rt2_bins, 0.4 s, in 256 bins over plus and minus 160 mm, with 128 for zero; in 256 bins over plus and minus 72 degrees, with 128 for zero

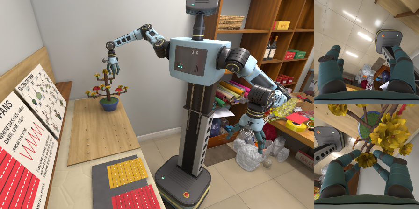R 156 -681 339, 0 0 -100, 4 -100 0, 28, tips 19 -21 131, 19 23 130, -19 24 131, -19 -23 131. L 259 396 286, 0 0 -100, 0 -100 0, 112, tips 19 66 131, 19 -66 131, -19 -66 131, -19 66 131. Base. Camera 928 460 751, -67 -57 -47, -65 76 2

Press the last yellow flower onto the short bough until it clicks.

0 128 128 128 128 128 128 154 128 128 128 128 126 128 128 126 128 128 129 129 128 128 128 128 128 128 0 128 128 128 128 128 128 128 128 128 128 128 128 128 128 128
